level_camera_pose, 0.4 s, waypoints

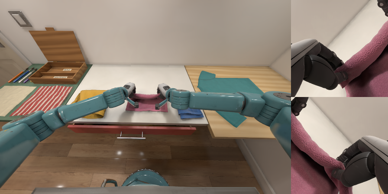R 90 450 385, -6 96 28, -18 -29 94, 0, tips 16 44 122, 21 58 126, 3 55 125. L -80 452 394, 5 96 28, -18 28 -94, 0, tips 17 -43 122, 22 -58 126, 5 -54 124. Base. Head 0 50. Camera 624, 0 77 64, 100 0 0
R522613346494596528482471594000t500500500i500500500m500500500 L480613349505596528482528406000t500500500i500500500m500500500 B500500500 E500500

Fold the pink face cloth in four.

R522619342494594534482466592000t505531482i498472486m501488494 L480619344506594534482535408000t503469483i497526486m500510494
